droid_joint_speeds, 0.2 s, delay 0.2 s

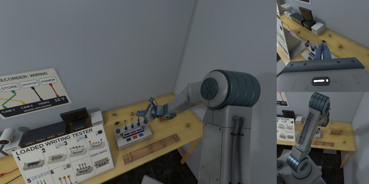R joints -12 34 15 120 95 42 31, 461 369 982, 4 85 -53, 100 -5 0, 8. Torso joints 548. Base. Camera 3 182 1571, 72 29 -63, 38 -93 0

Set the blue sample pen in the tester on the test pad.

[0.00, 0.22, -0.01, -0.02, 0.15, 0.01, -0.28, 1.00, 0.000, 0.000, 0.000, 0.00]
